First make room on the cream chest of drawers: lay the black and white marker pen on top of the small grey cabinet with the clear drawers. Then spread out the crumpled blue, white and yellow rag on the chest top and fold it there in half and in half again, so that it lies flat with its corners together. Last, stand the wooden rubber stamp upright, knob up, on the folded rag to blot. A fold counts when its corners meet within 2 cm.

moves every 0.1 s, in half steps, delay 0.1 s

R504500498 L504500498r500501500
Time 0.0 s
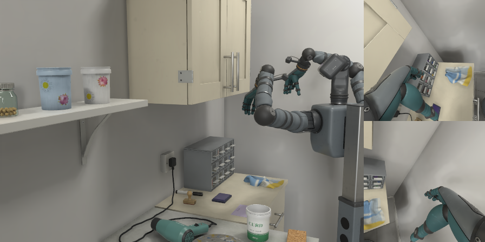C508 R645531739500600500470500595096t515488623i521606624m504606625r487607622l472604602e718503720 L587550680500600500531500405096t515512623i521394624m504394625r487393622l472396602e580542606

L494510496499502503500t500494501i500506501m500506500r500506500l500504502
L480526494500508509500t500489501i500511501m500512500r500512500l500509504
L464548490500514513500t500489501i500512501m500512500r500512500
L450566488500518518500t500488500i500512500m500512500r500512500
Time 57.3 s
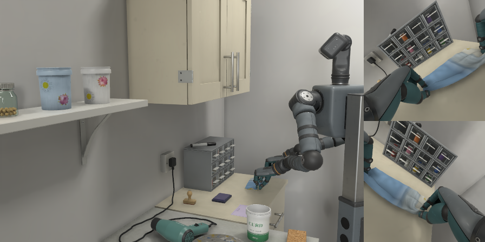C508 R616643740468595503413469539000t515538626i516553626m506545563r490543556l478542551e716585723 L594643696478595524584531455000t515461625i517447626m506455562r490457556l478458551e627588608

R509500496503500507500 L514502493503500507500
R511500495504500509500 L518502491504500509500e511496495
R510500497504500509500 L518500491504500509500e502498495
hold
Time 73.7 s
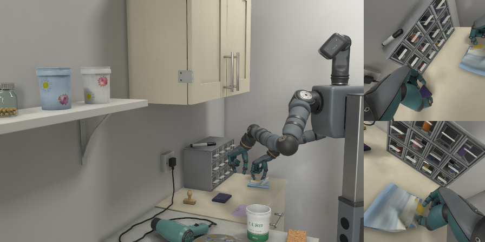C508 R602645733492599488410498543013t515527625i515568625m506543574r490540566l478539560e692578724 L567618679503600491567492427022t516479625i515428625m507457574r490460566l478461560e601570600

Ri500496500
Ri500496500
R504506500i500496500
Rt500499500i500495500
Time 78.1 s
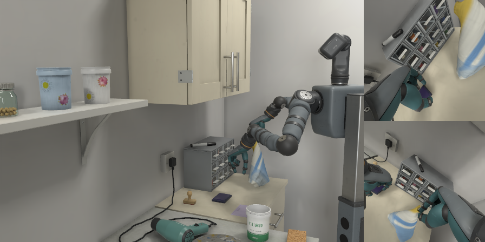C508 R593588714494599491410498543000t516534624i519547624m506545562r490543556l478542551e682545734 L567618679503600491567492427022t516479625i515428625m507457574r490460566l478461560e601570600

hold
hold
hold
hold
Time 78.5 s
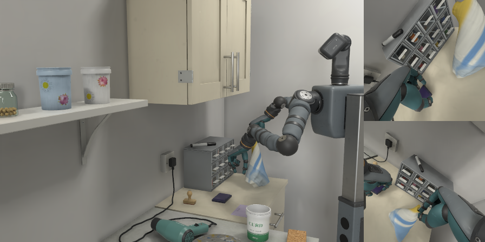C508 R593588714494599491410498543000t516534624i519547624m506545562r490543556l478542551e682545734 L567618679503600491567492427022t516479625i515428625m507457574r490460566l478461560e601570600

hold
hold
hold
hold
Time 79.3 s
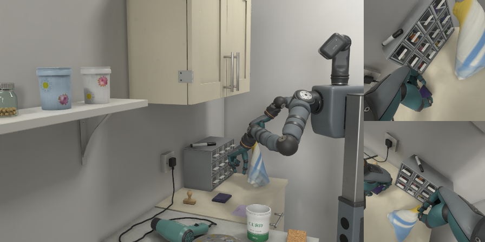C508 R593588714494599491410498543000t516534624i519547624m506545562r490543556l478542551e682545734 L567618679503600491567492427022t516479625i515428625m507457574r490460566l478461560e601570600

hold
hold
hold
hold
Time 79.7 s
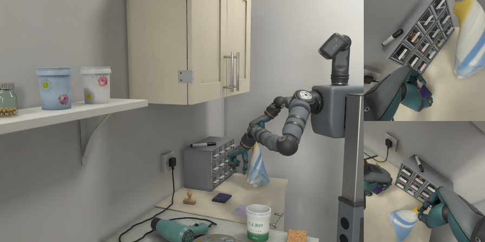C508 R593588714494599491410498543000t516534624i519547624m506545562r490543556l478542551e682545734 L567618679503600491567492427022t516479625i515428625m507457574r490460566l478461560e601570600

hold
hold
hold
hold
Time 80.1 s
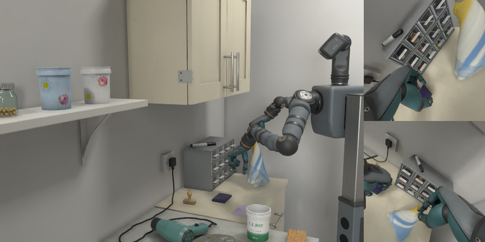C508 R593588714494599491410498543000t516534624i519547624m506545562r490543556l478542551e682545734 L567618679503600491567492427022t516479625i515428625m507457574r490460566l478461560e601570600

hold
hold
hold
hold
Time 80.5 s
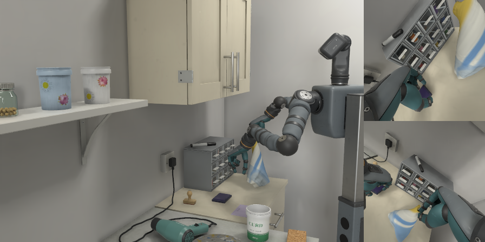C508 R593588714494599491410498543000t516534624i519547624m506545562r490543556l478542551e682545734 L567618679503600491567492427022t516479625i515428625m507457574r490460566l478461560e601570600

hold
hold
R485486501
R467476505e469474482
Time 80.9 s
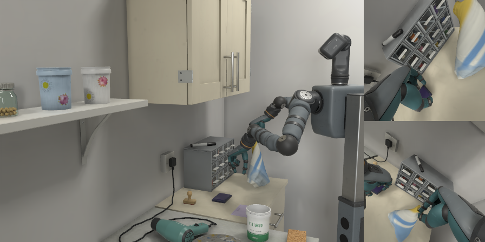C508 R593588714494599491410498543000t516534624i519547624m506545562r490543556l478542551e682545734 L567618679503600491567492427022t516479625i515428625m507457574r490460566l478461560e601570600

R455480508e465464477
R458494514
R485526514
R515554513498502501500
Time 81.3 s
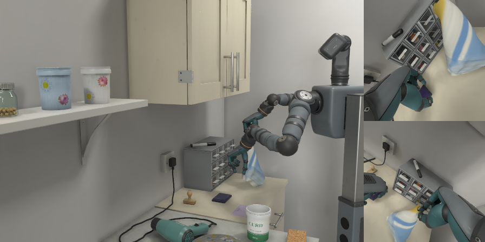C508 R584585716494599491410499543000t516534624i519547624m506545562r490543556l478542551e675540730 L567618679503600492567492427022t516479625i515428625m507457574r490460566l478461560e601571600

R536566514498504501500
R544566517501506502500
R549566519501508502500e541552516
R552564520498508501500e545560511
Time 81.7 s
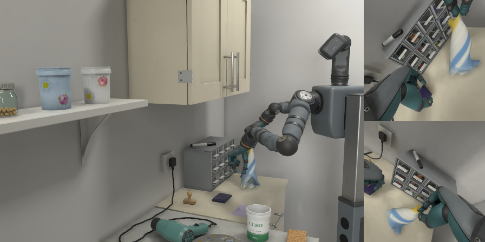C508 R590599720494599491411498545000t516534624i519547624m506545562r490543556l478542551e680547733 L567618679503600491567492427022t516479625i515428625m507457574r490460566l478461560e601571600

R554562521498508501500e550562507
R554560521500510500500e548556503
R555560522500510500500
R555562522500510500500
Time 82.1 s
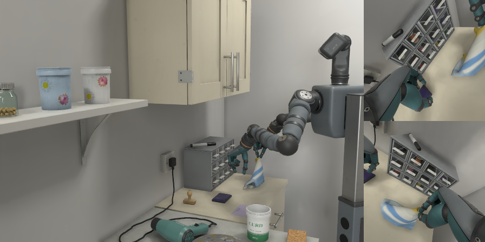C508 R601612724492599491414498551000t516534624i519547624m506545562r490543556l478542551e691560735 L567618679503600491567492427022t516479625i515428625m507457574r490460566l478461560e601570600

R554560521500510500500
R552558520498512501500
R546550518498516501500
R543544515500518500500
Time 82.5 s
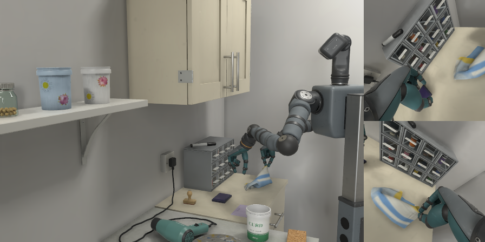C508 R612626729491599491419498558000t516534624i519547624m506545562r490543556l478542551e702568735 L567618679503600491567492427022t516479625i515428625m507457574r490460566l478461560e601570600

R541540516500522500500
R541540516500526500500
R541538516498528501500e523522487
R540536514498526501500
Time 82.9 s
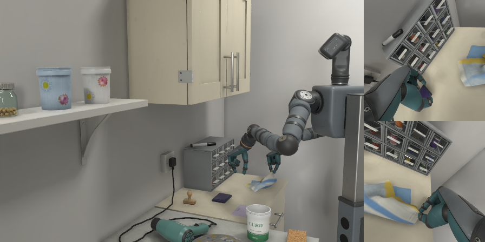C508 R621635733490599492429498571000t516534624i519547624m506545562r490543556l478542551e709575732 L567618679503600491567492427022t516479625i515428625m507457574r490460566l478461560e601570600

R533530513500522500500
R524522508500516500500
R513512505500510500500
hold
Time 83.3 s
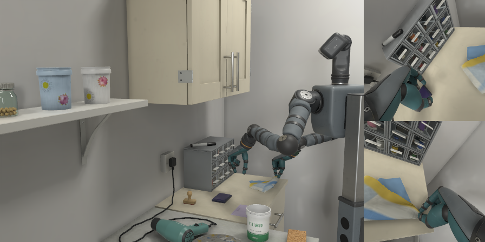C508 R628642735488599493442499582000t516534624i519547624m506545562r490543556l478542551e713579729 L567618679503600491567492427022t516479625i515428625m507457574r490460566l478461560e601570600

hold
hold
L515506513504502498500t499502500i499497500
L530514530507502497500t499506500i499494500
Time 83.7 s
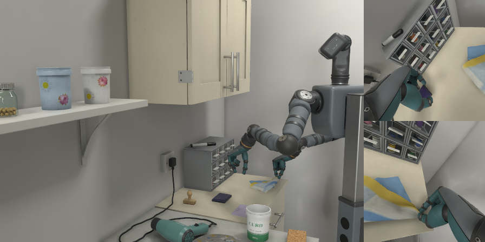C508 R628643736488599493444499583000t516534624i519547624m506545562r490543556l478542551e714579729 L567618679503600492567492426022t516479625i515427625m507457574r490460566l478461560e601570600

L545522547511504495500
L555528558513504494500i500497500
L558536561514504493500
L558544561514504493500
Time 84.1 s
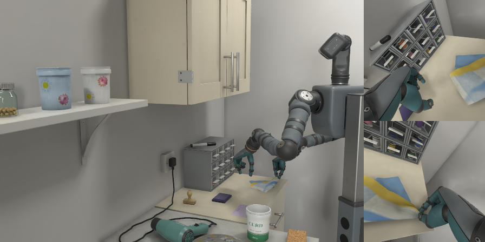C508 R628643736488599493444499583000t516534624i519547624m506545562r490543556l478542551e714579729 L578624690508600500565495424030t515485625i515422625m507457574r490460566l478461560e602576605

L553550555514504493500
L548550548513504494500
L537542535509504496500
L524530522505502497500
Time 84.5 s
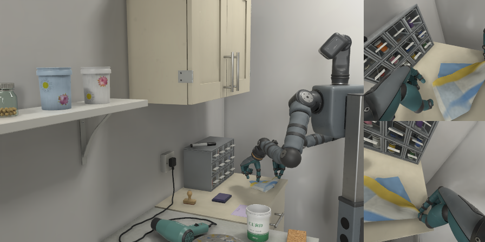C508 R628642736488599493444499583000t516534624i519547624m506545562r490543556l478542551e713579729 L589635702513599508562498422030t515485625i515422625m507457574r490460566l478461560e608586611

L511514510
hold
hold
hold
hold
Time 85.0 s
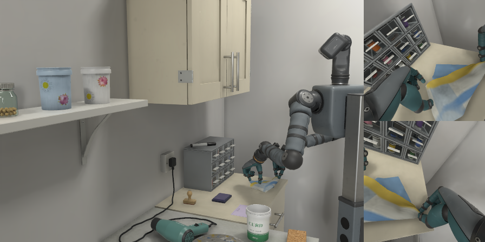C508 R628643736488599493444499583000t516534624i519547624m506545562r490543556l478542551e713579729 L591637705514599510562499422030t515485625i515422625m507457574r490460566l478461560e610588614

L498518496503504501500t500495500i500503500
L496534495503506501500t500493500i500505500
L496536497i500505500
L500530500t500494500i500506500
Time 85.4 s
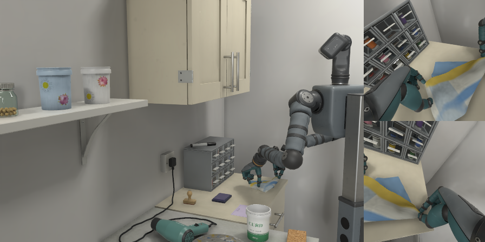C508 R628643736488599493444499583000t516534624i519547624m506545562r490543556l478542551e713579729 L590642704514598511560500420024t515480625i515425626m507457574r490460566l478461560e610588613

L502516499t500495500i500506500
L503506496500502500500t500498500i500506500
Lt500500499i500506500
Li500506500
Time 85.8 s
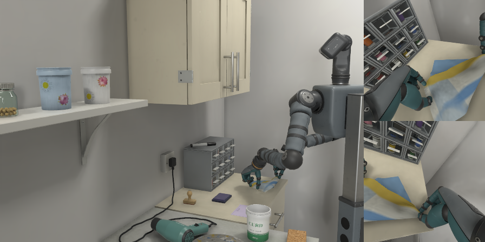C508 R628642736488599493444499583000t516534624i519547624m506545562r490543556l478542551e713579729 L590645704514598511559500419018t515477625i515432626m507457574r490460566l478461560e609588614

Li500506500
Li501506500
Lt500501501i501506500
Li501506500
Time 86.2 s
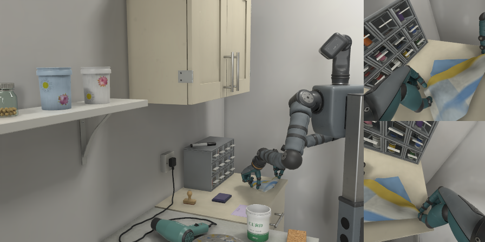C508 R628643736488599493444499583000t516534624i519547624m506545562r490543556l478542551e713579729 L590645704514598511559500419015t515478624i516439626m507457574r490460566l478461560e609588614

Li500506500
Li501506500
Li501506499
Li501507499
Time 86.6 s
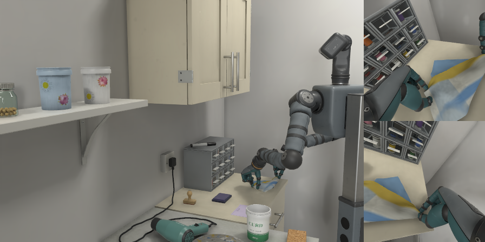C508 R628643736488599493444499583000t516534624i519547624m506545562r490543556l478542551e713579729 L590645704514598511559500419012t515478625i516445626m507457574r490460566l478461560e609588614

Li501506499
hold
Lt500496500i500499500
Lt500489499i500504499l501500499
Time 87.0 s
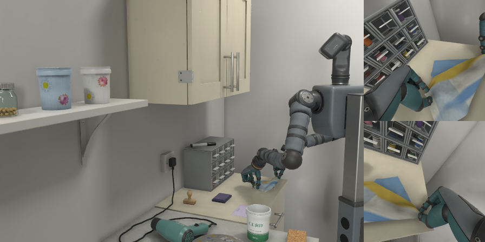C508 R628643736488599493444499583000t516534624i519547624m506545562r490543556l478542551e713579729 L590645705514598511559500419008t515478625i518453624m507457574r490460566l478461560e609588614

Lt501485497i501507497m500500497r500500497l501500497
Lt500485497i501508497
Lt500489498m500500497r500500497
Lm500500497r500500497l500500498
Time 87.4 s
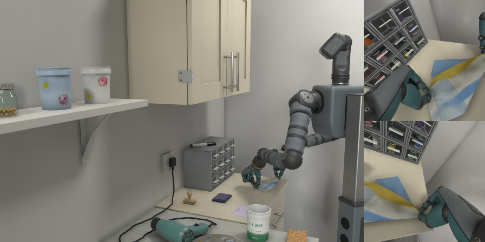C508 R628643736488599493444499583000t516534624i519547624m506545562r490543556l478542551e713579729 L590645704514598511559500419000t516471624i518455624m507457571r490460563l479461557e609588614

Li501507497m500500497l501500498
Lt500490498m500500497r500500497l501499498
Lm500500497r500500497l500499498
Lt500489498m500500497l500500498
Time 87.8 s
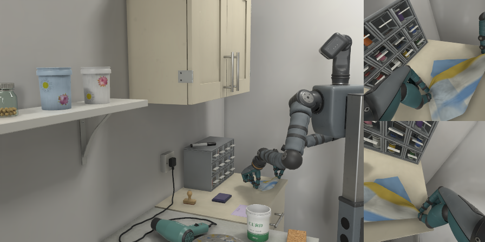C508 R628642736488599493444499583000t516534624i519547624m506545562r490543556l478542551e713579729 L590645704514598511559500419000t515470624i518455624m507457568r490460560l479460555e609588614

R502496499 L501502497500498500500m500500497r500499497l500500498
R504486498497496499500 L503492496496496495500l500499498
R504472498496494495500 L503478496491494491500m500499498
R503456496491492491500 L503456496488492484500r499499499l500499499
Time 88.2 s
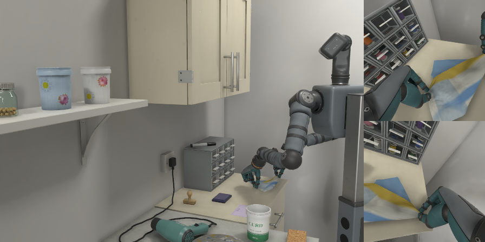C508 R628641736489599491442501582000t516534624i519547624m506545562r490543556l478542551e714579729 L590644704517598509561496421000t515468625i517454624m507457564r490459557l479459552e609588614

R503444496489490490500 L505442493485490478500r499499499l500499499
R505440493486488489500e492454530 L510436489483490475500t501490497m500499499
R506436490485488487500 L515434484482488476500r500498499
R511434486485486487500 L519432480482488476500
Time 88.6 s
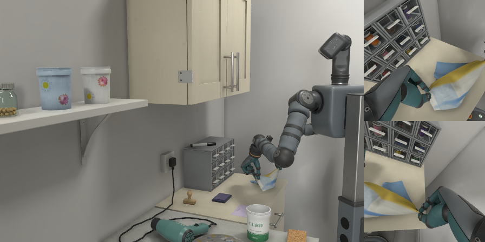C508 R629629734497598482437512576000t516534624i519547624m506545562r490543556l478542551e713571735 L592631702532595499564477427000t515468625i517454624m507455563r490458556l478458551e602587617

R514434482486486489500 L525430474481488474500
R515434480486488489500 L529428468481488474500
R516432477485488487500 L532428465481488474500e456480515
R517430474487488486500 L532428465481490474500e438456505
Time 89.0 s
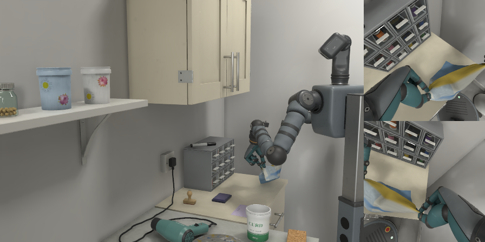C508 R632614730508596471431526568000t516534624i519547624m506545562r490543556l478542551e712562739 L597616696550586490565455438000t515469625i517454624m507455563r490457556l478458551e596586621

R515432475487488486500 L532430465481490474500e433442499
R516436477486488489500 L532432465481488474500e441440497
R515442480487488491500 L531436467482488476500e452444497
R512454483489492492500 L524450475486492480500e464452495
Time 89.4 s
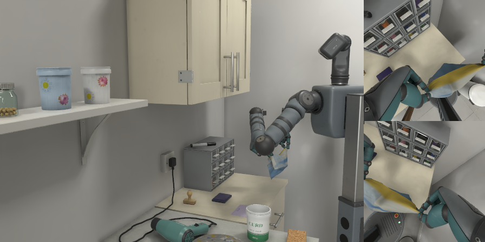C508 R635599725519591463428539558000t516534624i519547624m506545562r490543556l478542551e710555742 L604600688566574483559436451000t515469625i517454624m507455563r490457556l478458551e584575621

R510468489492494493500 L516466483491496486500e476462496
R506484495 L509482491497498493500e488478497
hold
L504500498499500498500
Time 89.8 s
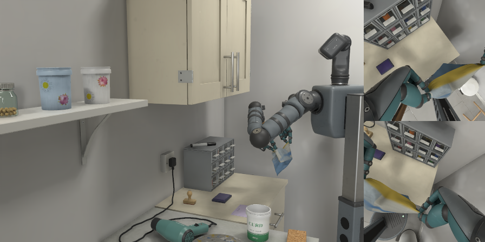C508 R636593723524588460428544553000t516535624i519547624m506545562r490543556l478542551e708551743 L607594685572567482555429457000t515469625i517454624m507455563r490457556l478458551e578567620

hold
hold
hold
hold
